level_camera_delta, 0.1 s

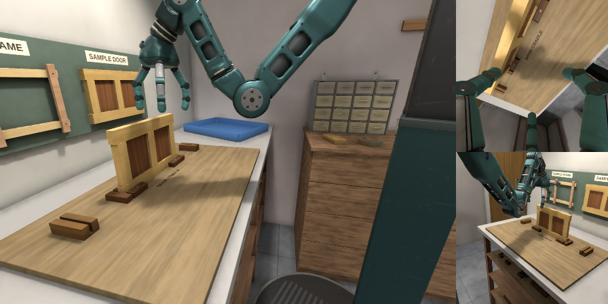R -169 58 548, -2 100 -9, 97 0 -25, 116, tips 0 -66 153, 57 33 153, -57 33 153. Base. Camera 1118, 0 32 95, 100 1 0

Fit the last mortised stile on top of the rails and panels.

done
